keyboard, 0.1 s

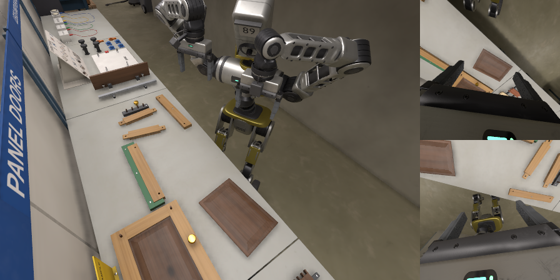R -49 395 713, 0 100 0, -87 0 50, 110. L 153 424 534, 0 100 0, 87 0 -50, 110. Base. Camera 825, 1 73 68, 100 -1 0

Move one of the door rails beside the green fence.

R> a14 f17 w5 e2 x4 L> d4 f16 s15 q4
